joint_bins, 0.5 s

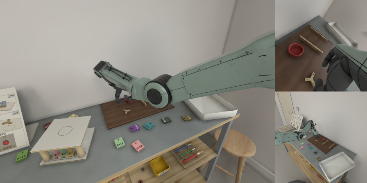R joints -25 51 49 -32 -114 108, 712 177 82, -1 7 -100, -5 -100 -7, 24, tips 22 26 129, 22 87 130, 8 52 90, -14 48 80. Torso joints 656. Base. Camera 77 376 500, 81 -36 -46, -43 -90 -5

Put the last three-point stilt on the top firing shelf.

126 124 120 119 138 129 55 128 128 128 128 128 128 128 128 128 128 128 128 128 128 128 128
